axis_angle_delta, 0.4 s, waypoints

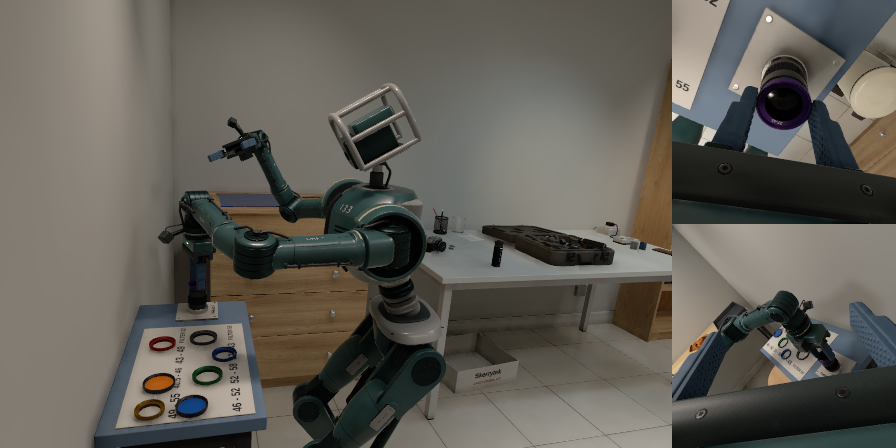R 436 -227 401, 42 90 -14, 81 -44 -39, 110. L 497 33 84, 0 0 -100, 38 -92 0, 46. Base. Camera 369 1180 524, -19 -95 -23, -98 18 7

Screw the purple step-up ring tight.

left position: 0.0 0.0 0.1; rotation: -0.01 0.01 -1.00 52.2; gripper: 4.4
base: 0.0 0.0 0.0
